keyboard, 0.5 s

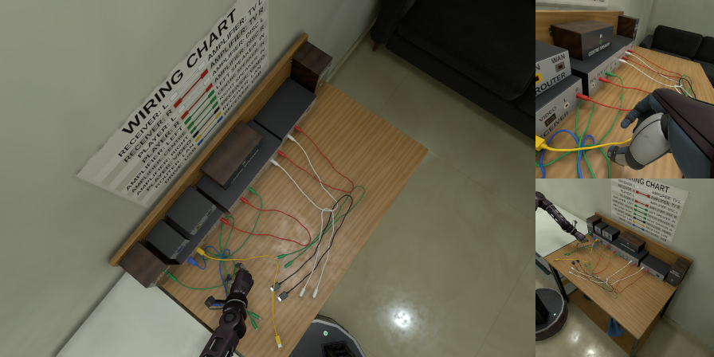R -117 1118 -30, -39 87 30, 61 0 79, 16, tips 12 20 104, 12 60 105, 6 37 63, -9 34 56, -18 33 50. Base. Camera 1240, 0 97 24, 100 0 0

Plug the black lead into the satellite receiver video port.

> d41 f9 s6 q12 x1
